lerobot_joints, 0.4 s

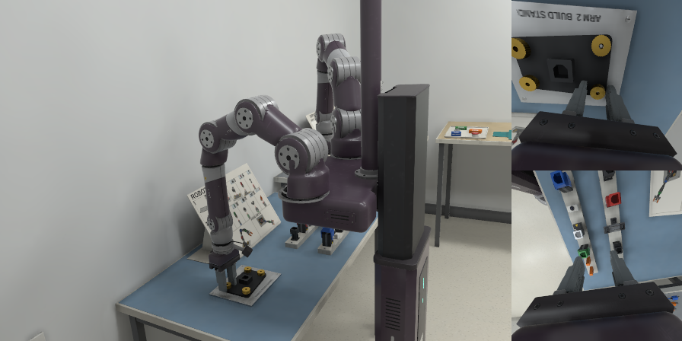R joints 52 13 36 115 0 16 39, 235 -415 254, 0 1 -100, 100 -4 0, 48. L joints -9 56 45 79 -9 0 11, 369 140 26, -1 0 -100, 13 99 0, 36. Torso joints 775. Base. Camera -364 1106 762, 50 -82 -29, -86 -50 -8
{"right_j1.pos": 52.4, "right_j2.pos": 13.1, "right_j3.pos": 36.5, "right_j4.pos": 114.8, "right_j5.pos": 0.4, "right_j6.pos": 16.0, "right_j7.pos": 39.4, "right_grip.pos": 51, "left_j1.pos": -8.8, "left_j2.pos": 56.4, "left_j3.pos": 44.8, "left_j4.pos": 79.5, "left_j5.pos": -9.4, "left_j6.pos": -0.4, "left_j7.pos": 10.9, "left_grip.pos": 39, "t1.pos": 774.9, "forward.pos": 0.0, "left.pos": 0.0, "turn_left.pos": 0.0}

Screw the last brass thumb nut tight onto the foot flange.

{"right_j1.pos": 52.4, "right_j2.pos": 12.9, "right_j3.pos": 36.3, "right_j4.pos": 114.9, "right_j5.pos": 0.4, "right_j6.pos": 16.3, "right_j7.pos": 39.4, "right_grip.pos": 51, "left_j1.pos": -8.7, "left_j2.pos": 54.6, "left_j3.pos": 47.6, "left_j4.pos": 77.7, "left_j5.pos": 12.6, "left_j6.pos": 0.4, "left_j7.pos": 33.6, "left_grip.pos": 39, "t1.pos": 772.8, "forward.pos": 0.0, "left.pos": 0.0, "turn_left.pos": 0.0}
